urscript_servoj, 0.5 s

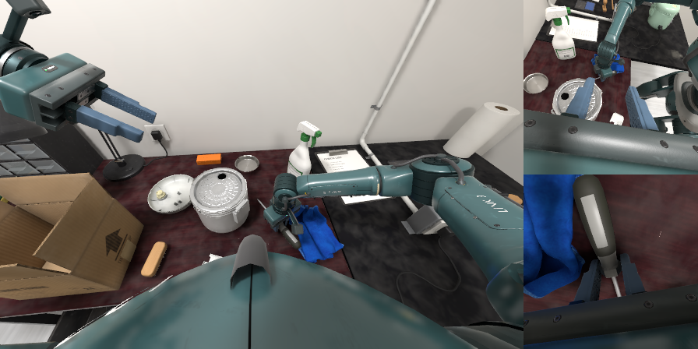R joints 69 27 -103 100 -113 72 -133, 387 -79 13, 0 0 -100, -53 85 0, 28. L joints 77 73 -51 115 -44 75 -43, 371 183 425, 1 -81 -58, -100 0 -1, 46. Torso joints 402. Base. Head -2 47. Camera 109 -3 579, 68 -3 -74, -4 -100 0
servoj([1.2056, 0.4736, -1.7965, 1.7467, -1.9769, 1.2580, -2.3292]) # right
rq_move(190) # right
servoj([1.3459, 1.2673, -0.8969, 2.0028, -0.7748, 1.3174, -0.7563]) # left
rq_move(149) # left
set_torso([0.402])
set_base([0.000, 0.000, 0.0000])
set_head([-0.0435, 0.8270])

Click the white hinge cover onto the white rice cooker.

rq_move(151) # right
set_base([0.000, 0.000, -0.0003])
